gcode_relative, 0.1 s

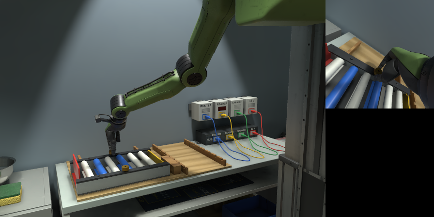R 378 -574 78, 0 0 -100, 14 -99 0, 10, tips 16 30 125, 16 66 126, 7 45 70, -10 41 62. Base. Camera 438 504 437, -24 -95 -18, -97 25 -3

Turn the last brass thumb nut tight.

G91 G1 X0.0 Y0.0 Z0.0 A0.0 B0.0 C0.0 S15.3
M100 (index) 0.6 0.5 -0.9
